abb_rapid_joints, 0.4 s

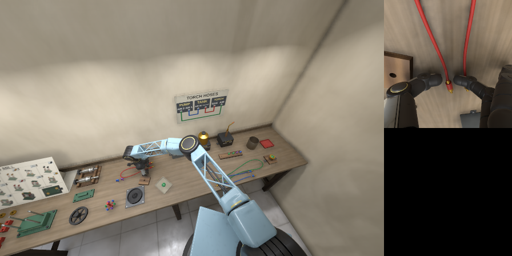R joints -38 96 68 62 -92 77 79, 430 732 809, 15 -13 -98, 91 41 8, 22, tips 0 -24 158, 30 122 159, 0 21 160, -30 125 157. Torso joints 674. Base. Head 15 45. Camera 18 226 1828, 68 19 -71, 27 -96 0
MoveAbsJ [-38.1,95.8,68.4,62.2,-92.2,77.3,78.9], vmax, fine, tool0;
g_MoveTo 22.1;
Set_thumb [0.0,-24.0,157.6];
Set_index [30.3,121.9,159.5];
Set_middle [0.0,21.4,160.0];
Set_ring [-30.3,124.6,156.7];
Set_torso [673.8];
Set_base [0.0,0.0,0.0];
Set_head [15.4,45.0];

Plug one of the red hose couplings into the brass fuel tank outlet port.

MoveAbsJ [-38.1,95.8,68.3,62.3,-92.2,77.1,79.0], vmax, fine, tool0;
g_MoveTo 13.3;
Set_thumb [0.0,-18.1,157.6];
Set_index [30.3,125.3,156.2];
Set_middle [0.0,16.4,160.0];
Set_ring [-30.3,124.3,157.0];
Set_base [0.3,0.0,0.0];
